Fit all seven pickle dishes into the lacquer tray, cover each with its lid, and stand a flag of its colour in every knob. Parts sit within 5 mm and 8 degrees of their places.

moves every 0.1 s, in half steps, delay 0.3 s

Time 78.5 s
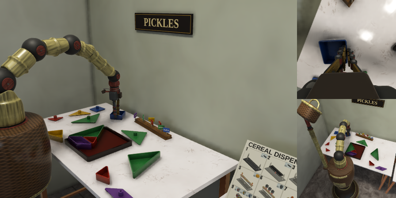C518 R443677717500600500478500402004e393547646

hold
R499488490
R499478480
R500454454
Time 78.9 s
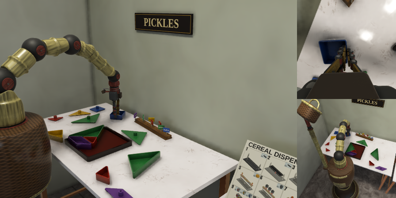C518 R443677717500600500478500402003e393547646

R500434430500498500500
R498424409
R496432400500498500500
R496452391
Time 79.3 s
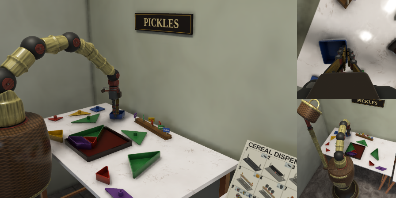C518 R442672711501600500479501402003e393536641

R496470387498496501500
R497486383498494501500
R497492383
R494496379499496502500
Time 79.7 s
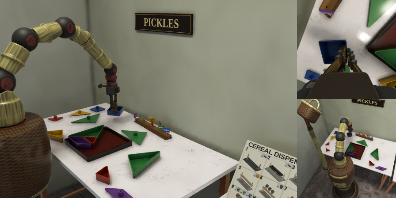C518 R441661693501600502480502402003e391522631

R494494379498494501500
R495494381500494500500
R495496381500494500500
R495496381
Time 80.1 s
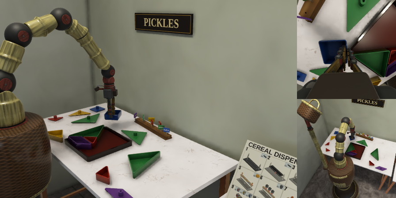C518 R440660668500600501483501401003e391511618

R495496383500496500500
R495496383
R495496381498496501500
R494496386
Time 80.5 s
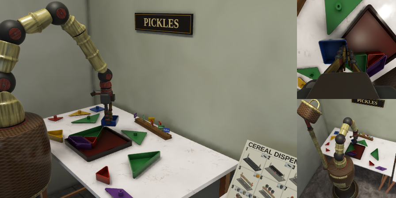C518 R439659640500600502488502401003e391503602

R494496392498498499500
R495496406
R496496422500498500500
R498504447
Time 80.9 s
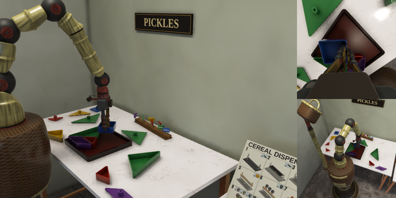C518 R438659619500600502490502401003e392500592

R497512466
R498514484
R498512494
hold
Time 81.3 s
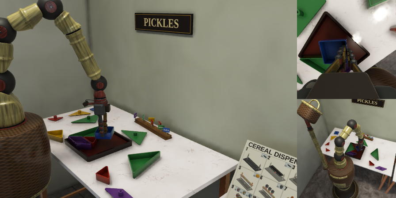C518 R437660602500600503491503400003e392498583

hold
hold
hold
hold
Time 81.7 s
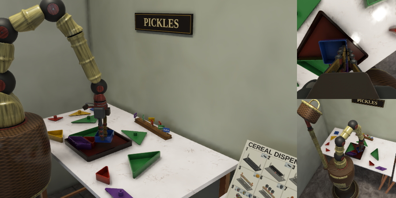C518 R437663600500600502491502400003e394500583

hold
R496498501
R495498503
hold
hold
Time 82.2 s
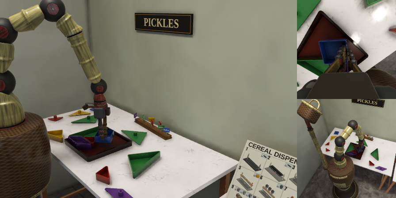C518 R437663600500600502491502400003e394500583

R498494499
hold
R498498499
R496504499
R495506497
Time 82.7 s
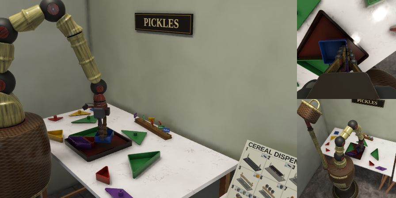C518 R437663600500600502491502400003e394500583

R496506499
R496506499
R496508499
R496508499
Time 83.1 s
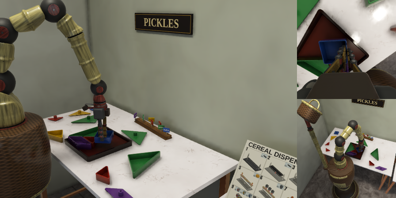C518 R437665600500600502491502400003e395501583

R496508499
R496508499
R494506500
R494506502
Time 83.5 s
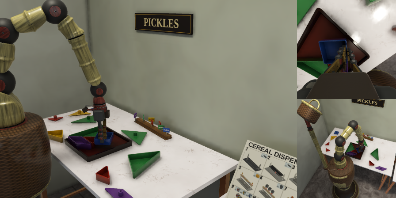C518 R436667600500600502491502400003e396503584

R496506501
R498508499
R498506499
R498506499
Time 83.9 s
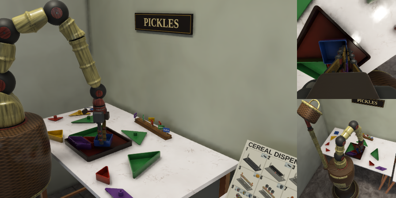C518 R436669600500600502491502400003e397504584

R496508499
R496508499
R496508499
R498506501
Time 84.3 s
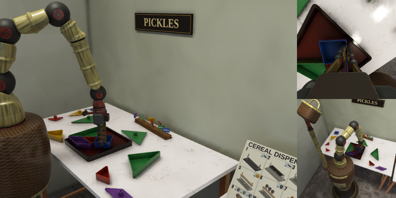C518 R436672600500600502491502400003e399506585

hold
R498498501499500498510
hold
hold
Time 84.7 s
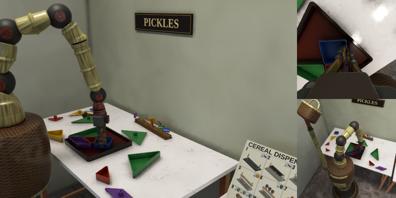C518 R436674600500600502491502400003e400508585

hold
hold
R498498499
hold
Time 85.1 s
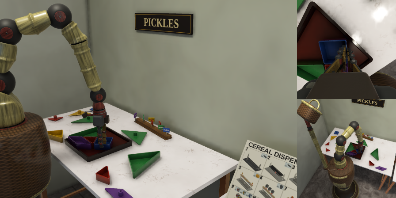C518 R436674600500600501491501400003e400508586

hold
hold
hold
R498488499
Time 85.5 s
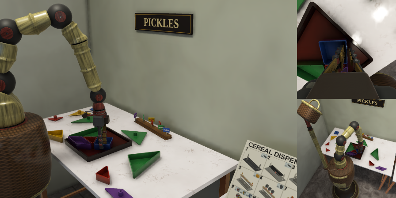C518 R436675600500600502491502400016e400508586

R498476499500500500504
R498458499
R498448499500496500500
R499454490500488500500
R500472475500478500500
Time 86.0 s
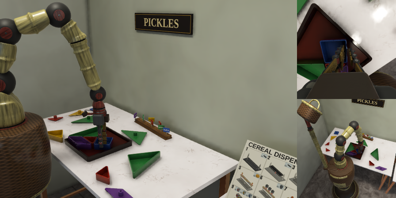C518 R436670600500600502491502400016e398505585

R503486449500468500500
R507494428498462501500
R509498411498460501500
R509498402498460501500
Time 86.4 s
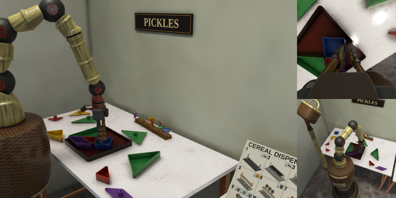C518 R436664597500600502503502400020e394501582

R507496397498460499500
R507496397498458499500
R508498398498458499500
R508498400498460499500
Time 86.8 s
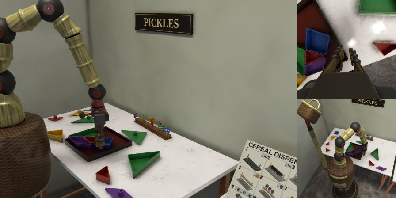C518 R438664578499600502531502405020e396500571

R508498407498460499500
R506498415498460499500
R506498430496460499500
R504498445496460499500
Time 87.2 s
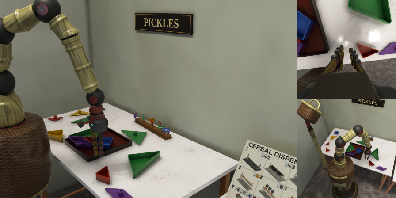C518 R440664557499600502558502418020e396500559

R503504464498464499500
R501512479498472499500
R499516490498482499500
R498512494
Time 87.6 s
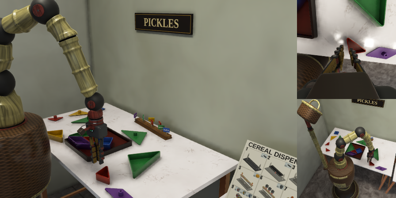C518 R441664543499600501579501439020e397501551

R498504499
hold
R496498499500500500500
hold
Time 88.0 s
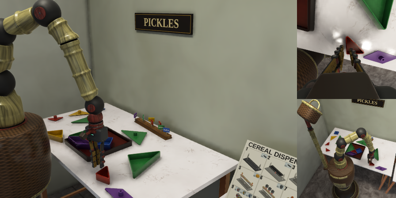C518 R442668541500600500585500448020e399503549

hold
R498506501
R498516501
R498528501
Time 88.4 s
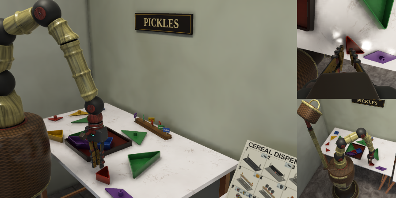C518 R441668541500600500585500448020e399504549

R498532501500500500492
R498526499
R498518499
R496512499
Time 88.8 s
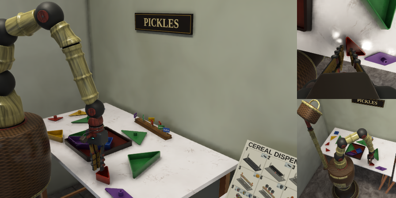C518 R441673541499600500585501448020e402507548

R496510501
hold
R498500499
hold
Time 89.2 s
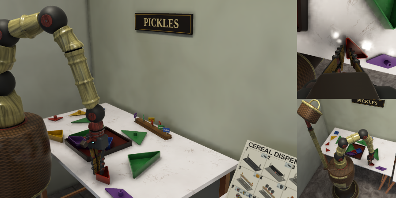C518 R441677541499600500585500448013e405510548

R498498499500500500488
hold
R498496501
hold
hold
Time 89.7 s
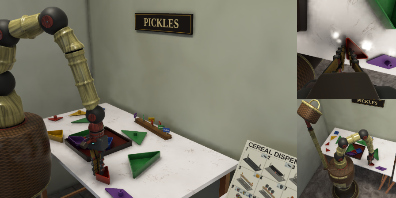C518 R441678541499600500585501448012e405511548

hold
hold
hold
hold
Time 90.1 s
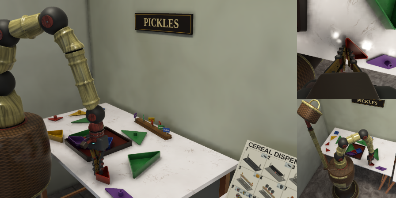C518 R441678541499600500585500448004e405511548

hold
hold
hold
R500490506500506500500
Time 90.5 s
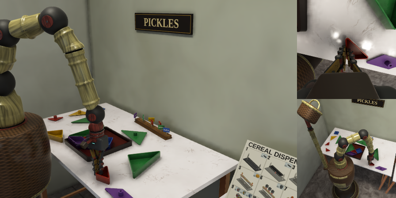C518 R441678541499600500585500448003e405511548

R501478518500514500500
R507456542499522498500
R509436566501530498500
R513428586502534499500
R515434595502534501500
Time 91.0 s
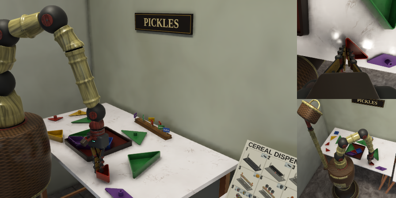C518 R442675544499600500581500442003e405510549

R517450603502534501500
R521466608502536499500
R520482613502538499500
R521492617502538499500
